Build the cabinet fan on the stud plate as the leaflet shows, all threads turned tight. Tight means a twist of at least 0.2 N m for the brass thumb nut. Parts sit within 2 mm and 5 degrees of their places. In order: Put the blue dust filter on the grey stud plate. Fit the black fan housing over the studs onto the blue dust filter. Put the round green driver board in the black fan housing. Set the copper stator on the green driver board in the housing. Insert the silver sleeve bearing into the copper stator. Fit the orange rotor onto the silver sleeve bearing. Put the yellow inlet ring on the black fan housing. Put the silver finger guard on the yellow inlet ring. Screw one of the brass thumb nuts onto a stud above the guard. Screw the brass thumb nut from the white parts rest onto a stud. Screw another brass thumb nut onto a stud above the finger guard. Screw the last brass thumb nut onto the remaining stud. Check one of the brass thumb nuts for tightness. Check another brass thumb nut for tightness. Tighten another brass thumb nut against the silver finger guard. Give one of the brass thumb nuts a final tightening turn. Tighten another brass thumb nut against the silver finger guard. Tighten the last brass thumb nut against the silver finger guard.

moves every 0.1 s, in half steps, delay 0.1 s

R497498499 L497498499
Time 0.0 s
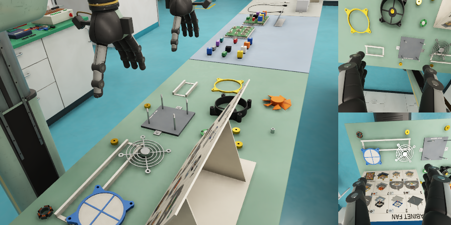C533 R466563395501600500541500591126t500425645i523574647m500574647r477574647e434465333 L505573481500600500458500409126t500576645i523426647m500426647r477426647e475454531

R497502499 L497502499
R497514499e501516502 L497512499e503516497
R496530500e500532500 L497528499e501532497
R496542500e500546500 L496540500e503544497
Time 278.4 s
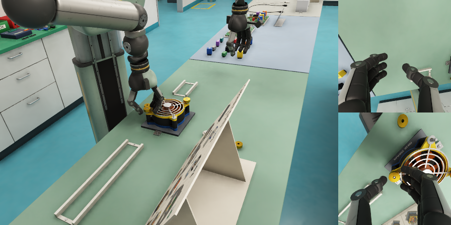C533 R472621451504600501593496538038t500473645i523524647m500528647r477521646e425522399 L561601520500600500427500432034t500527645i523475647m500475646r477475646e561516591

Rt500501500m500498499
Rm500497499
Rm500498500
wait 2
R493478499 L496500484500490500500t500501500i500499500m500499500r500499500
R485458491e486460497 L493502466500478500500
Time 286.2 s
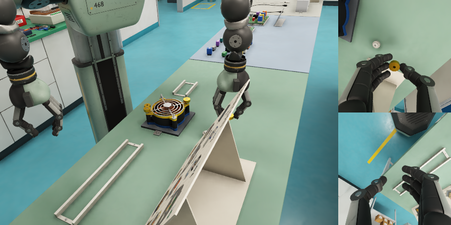C533 R409600398500600500593500537035t500473645i523525647m500525647r477524647e338515410 L535615428497600496600503501021t500520645i523486646m500481647r477484646e552520500

L428484542506404504500t500495499i500501500m500505499r500501500
Re503500497 L426486536505404502500t500492498i500503499m500506498r500503499e499504496
L421488530505406502500t500491498m500507498e486480482
L417492523505406502500t500493498e481482473
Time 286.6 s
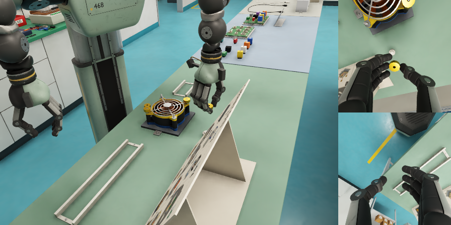C533 R409600398500600500593500537035t500473645i523525647m500525647r477524647e338516410 L520612436498600496576504564020t500519644i523486646m500481647r477484646e554521503

Re504496499 L414498516503406501500t500496499i500501500m500506498e472484464
L415500513503408501500t500498499e464474459
L416498510503410501500t500499500i500499501m500506499r500499501e455462453
L437512510503432501500t500499500m500505499e463484463
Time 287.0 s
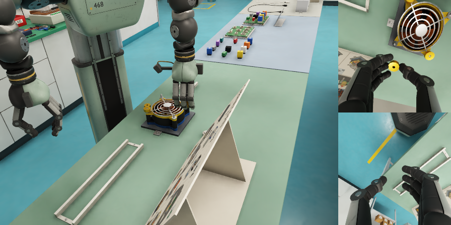C533 R409600398501600500593500537035t500473645i523525647m500525647r477524647e339515410 L502611440500600497518503598020t500518645i523488645m500480647r477485646e548516496

L470526506500466500500t500499500i500498501r500498501e484512481
L493526505t500499500m500504499e498518494
L502512506501498502500r500499500
Lm500503499
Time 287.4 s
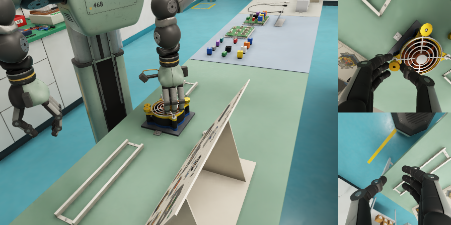C533 R408600398500600500593500537035t500473645i523525647m500525647r477524647e339515410 L494615442501600497486503599021t500520645i523486646m500481647r477484647e543515491

L498498501498500501500t500499499i500499500r500499500
L498498501
hold
hold
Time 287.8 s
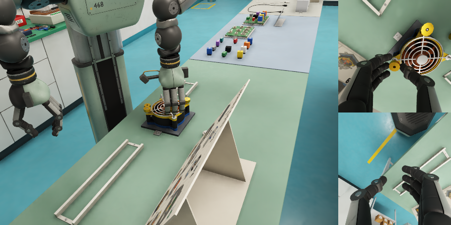C533 R408600398500600500593500538035t500473645i523525647m500525647r477524647e339515410 L494616442500600497486503599021t500520645i523486646m500481647r477483647e543516491

L501498504t500497500m500504499
Lt500496499i500501499r500501499
Lm500505499
Li500501500m500504499
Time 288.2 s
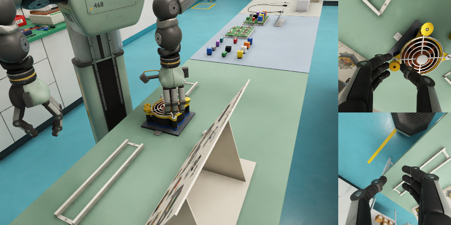C533 R409600398500600500593500537035t500473645i523525647m500525647r477524647e339515410 L494616442500600497486503599021t500520645i523486646m500481647r477483646e543516491

L501502502501500497500t500497499
L501506504501498491500
L501508504500498489500
L499506503t500498500
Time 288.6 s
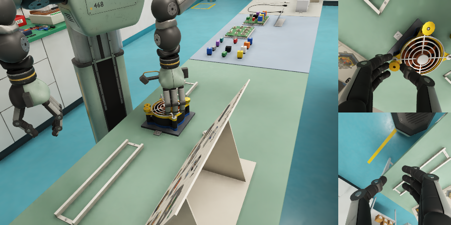C533 R409600398500600500593500537035t500473645i523525647m500525647r477524647e339515410 L494616442503600498485503599021t500520645i523486646m500481647r477484646e542516490

L500506504
L501506504i500499500r500499501
L501506504t500498499m500503499
L501506502
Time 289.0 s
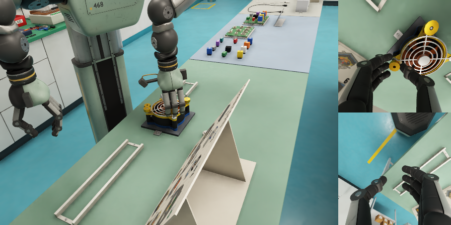C533 R408600398500600500593500537035t500473645i523525647m500525647r477524647e339515410 L494618442506600497485503599021t500520645i523486646m500481647r477484646e541516489

Lt500499499
hold
hold
L500502504500484500500t500495498i500502499m500505498r500502499
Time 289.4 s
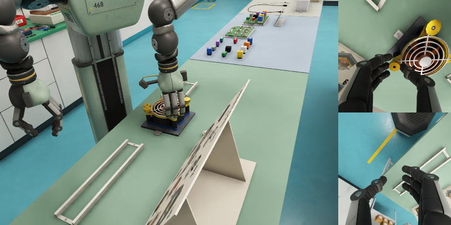C533 R408600398500600500593500537035t500473645i523525647m500525647r477524647e339515410 L494619442506600497485503599021t500520645i523486646m500481647r477483647e541517488

L500506504500468500500t500489496i500504498m500508497r500505498
L501508502500466500500t500484494i500507497m500511496r500508497
L501506502500474500500t500483494i500507498m500513496r500507498
L501502502500498500500
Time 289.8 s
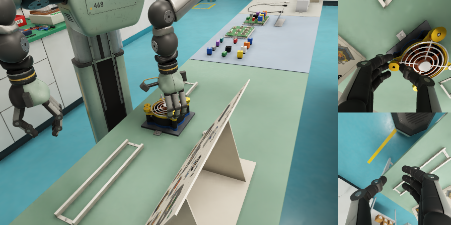C533 R408600398500600500593500537035t500473645i523525647m500525647r477524647e339515410 L494620442506600498468503595019t500518644i523489645m500481647r477487645e540519488

L503498501500528500500t500486495e497486497
L503498501501566502500t500488495i500500501m500512496r500499500
L502500499501598502500t500491497i500498501m500511497
L502498499501612504500t500493497i500497501m500510497r500497501
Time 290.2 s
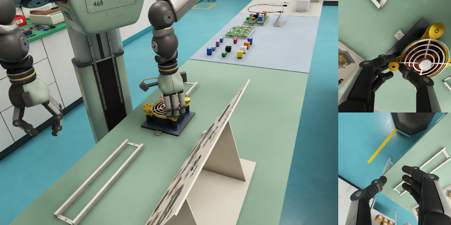C533 R408600398500600500593500537035t500473645i523525647m500525647r477524647e339514410 L494621442505600498487502599018t500517644i523494644m500480647r477491644e540518488

L502498499500616504500t500494498i500497501m500509498r500497501e500470504
L500498500500616504500t500494498m500508498
L501498502500614504500t500494498m500509497
L500498500500614504500m500510497e493472499
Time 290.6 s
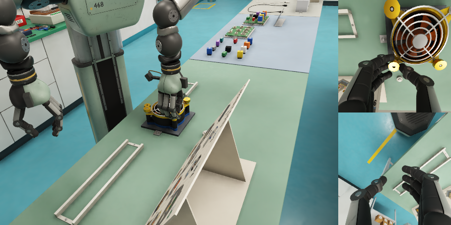C533 R408600398500600500593500538035t500473645i523525647m500525647r477524647e339516410 L494621442501600497565501576019t500518645i523491645m500481647r477488645e541512489

L500498500500614504500
L498498501499614503500i500499500m500509497
L499498503498612501500e475470486
L498498501498614501500
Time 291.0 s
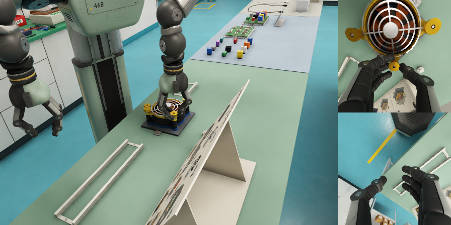C533 R409600398500600500593500537035t500473645i523525647m500525647r477524647e339515410 L494621441497600500600503502019t500518645i523490645m500481647r477488645e538507488

L498498501498612501500t500492497i500501500m500510497
L499498503497612499500
L499498503497614499500r500501500e478482489
L499498503498612501500e485496491
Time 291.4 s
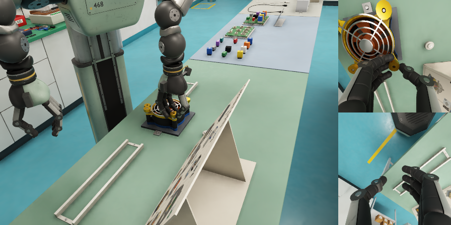C533 R408600398500600500593500537035t500473645i523525647m500525647r477524647e339515410 L494621441498600503567504426019t500518645i523490645m500481647r477488645e532500485

L499498503498614501500e488498492
L499498503497614499500e491500493
L499498503497614499500
L499498503497614499500e491500495
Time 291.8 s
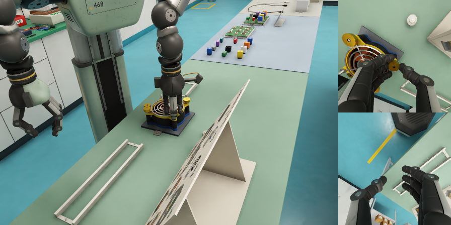C533 R408600398500600500593500537035t500473645i523525647m500525647r477524647e339515410 L494621441500600504490504401019t500518645i523491645m500481647r477488645e530499484

L499498503497612499500e497502497
L501498502498612501500t500494498r500499500e497500499
L501498502498612501500e497498499
L501498502498614501500i500499500e497496499
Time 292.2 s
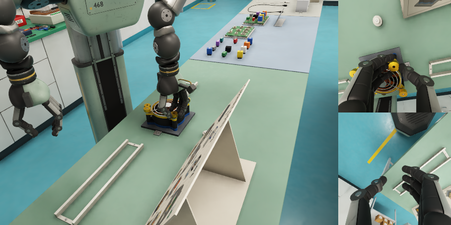C533 R408600398500600500593500537035t500473645i523525647m500525647r477524647e339515410 L494621442503600503419504441019t500518645i523491645m500481647r477488645e528498483

L501498502497612499500e500498500
L501498502496614500500
L501498502498612501500
L500498500498614501500
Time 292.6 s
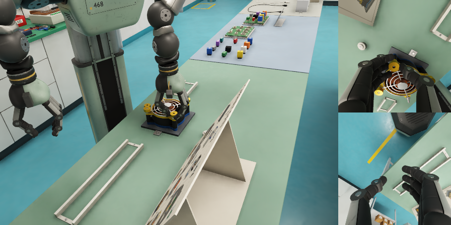C533 R408600398500600500593500537035t500473645i523525647m500525647r477524647e339515410 L494621442504600500402504522019t500518645i523490645m500481647r477488645e528497484

L498498501498606501500
L498498501498568501500t500492497i500501500
L497498499498524501500
hold
